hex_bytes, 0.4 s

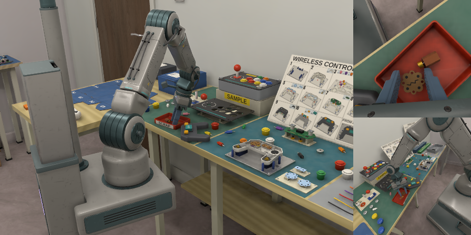R -41 629 1538, -33 94 -5, -13 1 99, 38. Base. Camera 649, -2 37 93, 100 5 0

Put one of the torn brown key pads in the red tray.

8017FE8078008008009D3800800800
